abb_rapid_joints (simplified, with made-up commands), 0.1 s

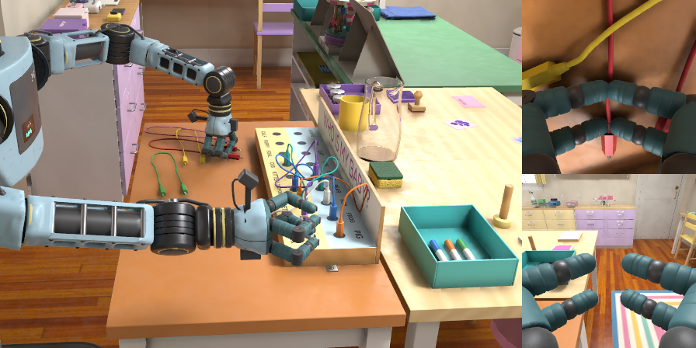R joints 110 83 -123 99 -42 -20 -137, 642 -459 226, 100 0 0, 0 -100 1, 19, tips 19 -18 109, 19 18 109, -19 18 109, -19 -18 109. L joints 87 56 -100 86 89 -77 -86, 518 324 -9, 0 0 -100, 43 90 0, 0, tips 19 5 108, 19 -7 108, -19 -8 107, -19 8 107. Torso joints 566. Base. Camera 462 -1283 696, 9 90 -42, 100 -9 2
T_ROB_R: MoveAbsJ [109.6,83.3,-123.0,98.9,-41.6,-20.4,-136.9], v10, fine, tool0;
T_ROB_R: g_MoveTo 19.0;
T_ROB_R: Set_thumb [18.6,-17.6,109.5];
T_ROB_R: Set_index [18.6,17.6,109.0];
T_ROB_R: Set_middle [-18.6,17.8,109.1];
T_ROB_R: Set_ring [-18.6,-17.9,109.1];
T_ROB_L: MoveAbsJ [86.6,56.0,-99.8,85.8,88.9,-77.4,-85.5], v10, fine, tool0;
T_ROB_L: g_MoveTo 0.0;
T_ROB_L: Set_thumb [18.5,5.4,107.6];
T_ROB_L: Set_index [18.6,-6.8,107.6];
T_ROB_L: Set_middle [-18.6,-8.3,107.2];
T_ROB_L: Set_ring [-18.6,8.5,107.1];
Set_torso [565.6];
Set_base [0.0,0.0,0.0];

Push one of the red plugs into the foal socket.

T_ROB_R: MoveAbsJ [109.7,83.5,-123.0,99.0,-41.5,-20.3,-137.0], v10, fine, tool0;
T_ROB_R: g_MoveTo 18.7;
T_ROB_R: Set_index [18.6,17.4,108.9];
T_ROB_R: Set_middle [-18.6,18.0,109.1];
T_ROB_R: Set_ring [-18.6,-18.6,109.4];
T_ROB_L: MoveAbsJ [88.4,57.0,-98.7,87.3,89.4,-79.8,-85.2], v80, fine, tool0;
T_ROB_L: Set_thumb [18.5,-0.4,103.7];
T_ROB_L: Set_index [18.6,2.6,101.5];
T_ROB_L: Set_middle [-18.6,-1.4,102.7];
T_ROB_L: Set_ring [-18.6,1.6,102.7];
